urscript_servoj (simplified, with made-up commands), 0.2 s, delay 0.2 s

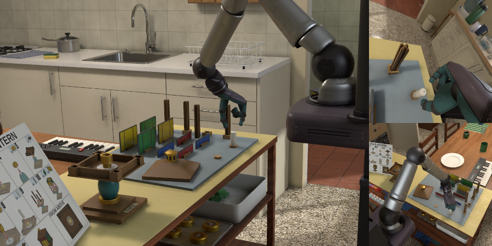R joints 6 47 -9 99 -31 57 139, 440 -197 956, 0 0 -100, -65 -76 0, 27, tips 15 17 124, 15 76 125, 6 43 74, -10 40 66, -21 39 59. Torso joints 795. Base. Camera -282 1546 1460, 45 -86 -26, -89 -46 -3
servoj([0.1056, 0.8150, -0.1577, 1.7287, -0.5435, 0.9973, 2.4342])
rq_move(183)
set_thumb([0.015, 0.017, 0.124])
set_index([0.015, 0.076, 0.125])
set_middle([0.006, 0.043, 0.074])
set_ring([-0.010, 0.040, 0.066])
set_little([-0.021, 0.039, 0.059])
set_torso([0.795])
set_base([0.000, 0.000, 0.0000])

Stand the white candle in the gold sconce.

servoj([0.0996, 0.8643, -0.1618, 1.7217, -0.5443, 0.9616, 2.4575])
rq_move(203)
set_thumb([0.016, 0.025, 0.123])
set_index([0.016, 0.068, 0.124])
set_ring([-0.010, 0.040, 0.065])
set_base([0.000, 0.000, 0.0001])
